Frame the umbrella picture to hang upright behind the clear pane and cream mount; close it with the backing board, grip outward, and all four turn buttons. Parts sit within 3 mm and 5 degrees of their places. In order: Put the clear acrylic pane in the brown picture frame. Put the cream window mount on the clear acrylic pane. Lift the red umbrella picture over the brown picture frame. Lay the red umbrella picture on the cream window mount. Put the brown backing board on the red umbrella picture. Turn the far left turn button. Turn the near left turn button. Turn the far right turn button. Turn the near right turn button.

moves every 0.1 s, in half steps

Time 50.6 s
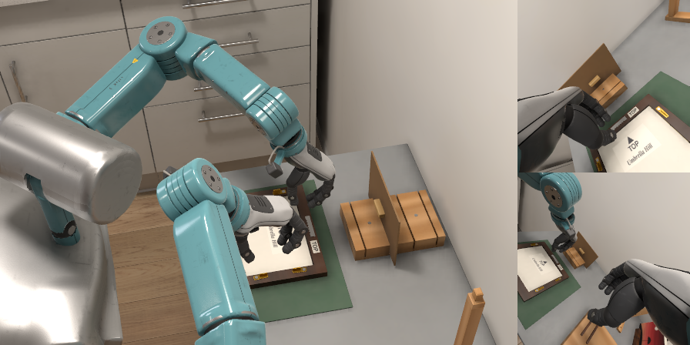C547 R493728422500600500591500542041t515519624i521575625m504575625e484698342 L509767482476597496404476483017t515469624i521437625m504437625e448720534

L518408494505500474500t500501500i501500500m501500500
L540424496506500470500t500497499i500502499m500501499
L563444498506500469500t500501501i500500501m500502501
L581470501506500470500t500499500i500501500m500501500
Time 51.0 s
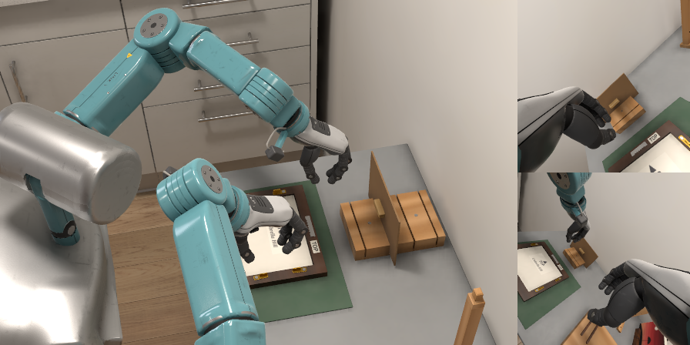C547 R493728422500600500591500542041t515519624i521575625m504575625e484698342 L520752481498600500402498483014t516467624i521439625m504438625e447713532

L590492503505500472500t500495499i500503499m500502500e527506476
L592506504505500474500t499500500i500501500m500501500e525510476
L588508505504500476500t500501501i500499501e525514478
L571508504503500480500
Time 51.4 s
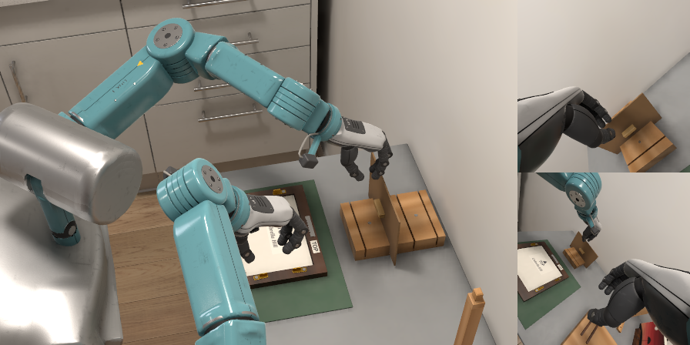C547 R493728422500600500591500542041t515519624i521575625m504575625e484698342 L539753482515599503403515483013t515467624i521439626m504439625e453715527

L549508503502500484500
L529506501
L516504500501500496500
hold
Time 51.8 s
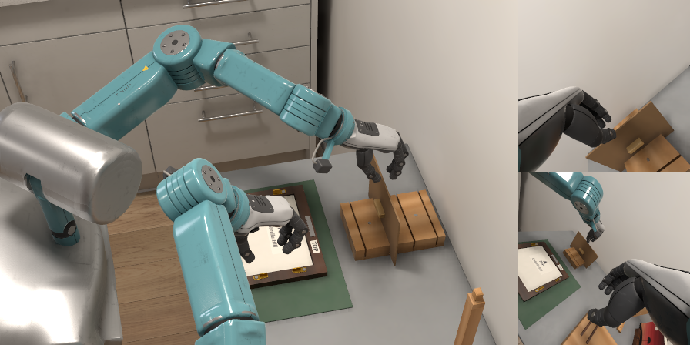C547 R493728422500600500591500542041t515519624i521575625m504575625e484698342 L545754482520598504404521483013t515467625i521439626m504439625e455717524

L502500501501500498500
hold
hold
L498514499
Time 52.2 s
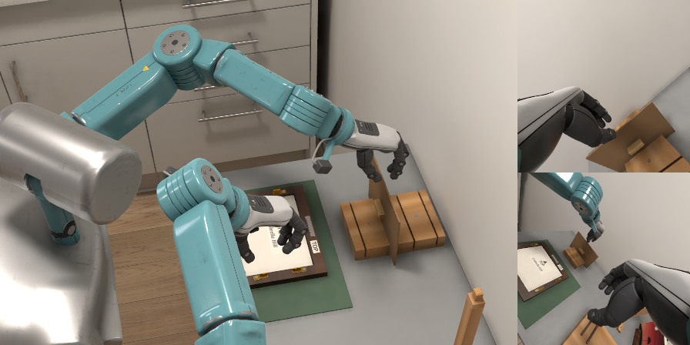C547 R493728422500600500591500542041t515519624i521575625m504575625e484698342 L545754483521598504404522483013t515467625i521439626m504439625e455717524

L498528499
L500532500
L500528500t500496500i500504500m500503500
L500524500t500494500i500506500m500505500
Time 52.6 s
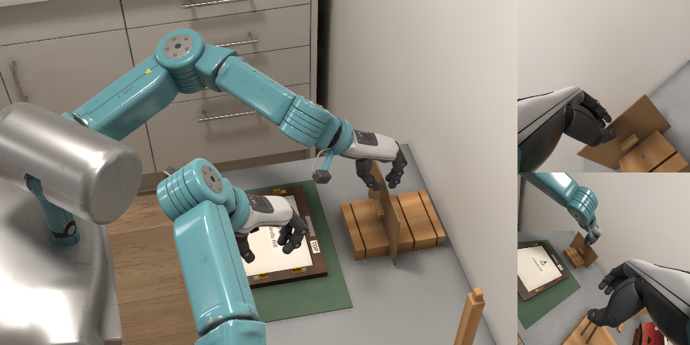C547 R493728422500600500591500542041t515519624i521575625m504575625e484698342 L545760482521598504404521483010t515466625i521440626m504441625e456720525

L500522500t500494500i500507500m500505500
Lt500494500i500507500m500505500
Lt500494500i500506500m500505500
L500500500t500497499i500504498m500501499
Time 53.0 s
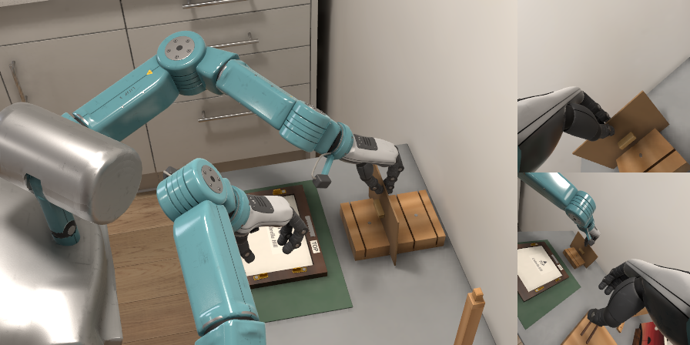C547 R493728422500600500591500542041t515519624i521575625m504575625e484698342 L545762483521598504404522483000t515461625i521446627m504445626e456722526

Lt500491497i499507497m500502498
Lt501484493i499511495m500504497
Lt502480491i499512494m500505497
L498498499
L496478499t502481492m501504498e496486499
